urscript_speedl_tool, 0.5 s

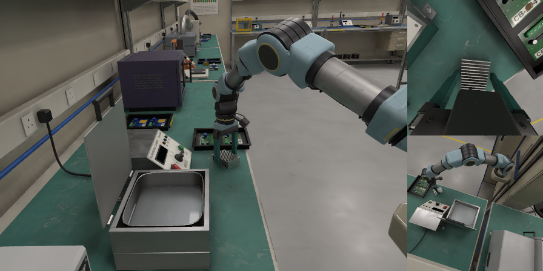R 65 509 955, 1 100 0, 76 -1 65, 73. Camera 1395, -1 40 91, 100 3 0

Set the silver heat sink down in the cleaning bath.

speedl(in_tool([0.000, 0.000, 0.000, 0.01, 0.00, 0.00]), a=5)
rq_move(97)
